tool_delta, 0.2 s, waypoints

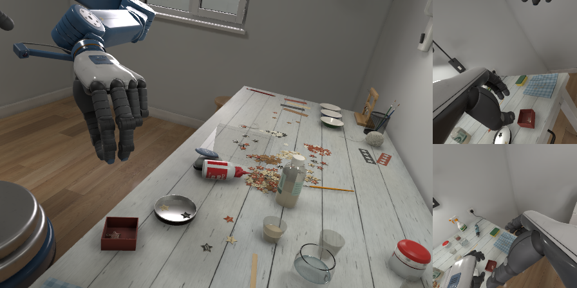R -321 95 455, 73 66 16, 16 7 -99, 136, tips 21 -15 175, 30 148 177, 6 149 178, -18 150 173, -40 147 146. L -154 283 508, 27 91 -33, -57 42 71, 48, tips 21 -32 177, 33 -101 178, 9 -102 178, -14 -57 94, -30 -55 84. Camera 453, 7 43 90, 99 -16 0

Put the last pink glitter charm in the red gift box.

R500500500500500500500 L501533449528501500502t500501500i500499500m500499500r500500500l501500500
